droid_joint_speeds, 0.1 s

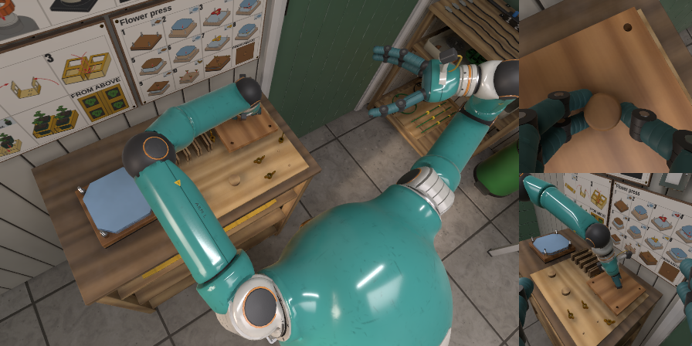R joints 48 85 63 137 -61 81 -68, 318 -218 390, 66 67 -34, 74 -65 15, 126, tips 0 -75 146, 12 74 147, -12 74 147. L joints 136 40 -98 93 -91 58 -35, 580 -57 68, 36 -21 -91, -50 -86 0, 21, tips 0 19 145, 12 -19 146, -12 -20 147. Torso joints 351. Base. Camera 83 292 892, 32 -31 -89, -54 -84 10

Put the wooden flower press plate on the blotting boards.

[0.00, 0.00, -0.01, 0.00, 0.00, 0.00, 0.00, 0.00, 0.000, 0.000, 0.000, 0.000, 0.000, 0.000, 0.000, 0.000, 0.000, 0.14, 0.07, 0.13, -0.03, 0.20, 0.18, -0.14, 0.96, 0.000, 0.000, 0.000, 0.000, 0.015, -0.006, 0.000, 0.000, 0.000, 0.000, 0.000, 0.000, 0.00]
